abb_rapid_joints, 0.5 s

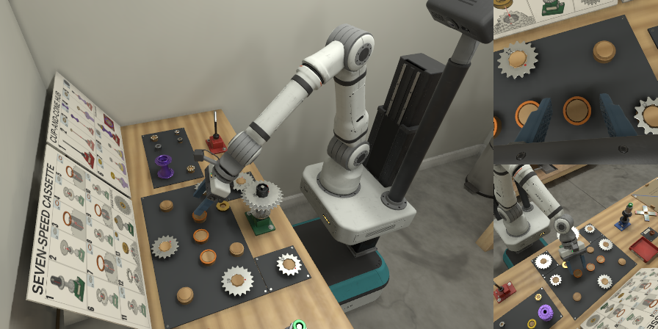R joints -13 12 115 -36 24 -125, 613 74 70, 57 -11 -82, -21 -98 0, 57. Torso joints 320. Camera 721 701 762, -28 -70 -66, -94 35 3
MoveAbsJ [-13.1,12.4,115.3,-36.5,23.8,-125.0], vmax, fine, tool0;
g_MoveTo 57.3;
Set_torso [320.3];

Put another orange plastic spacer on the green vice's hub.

MoveAbsJ [-13.3,13.3,115.6,-38.5,23.4,-122.0], vmax, fine, tool0;
